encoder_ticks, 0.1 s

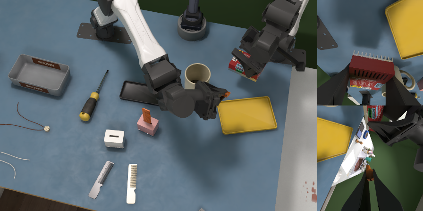R joints 38 34 79 21 25 18, 341 125 1062, -32 90 -30, -57 7 82, 12. L joints 24 -28 129 75 68 -89, 199 216 1000, -10 -36 -93, 92 -38 5, 66. Camera 963 69 2070, -48 -10 -87, -17 99 -2
2483,2432,2946,2290,2338,2256,12,2316,1730,3521,2906,2826,1035,66

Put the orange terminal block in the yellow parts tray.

2480,2430,2946,2282,2342,2256,2,2317,1731,3521,2936,2826,1035,55
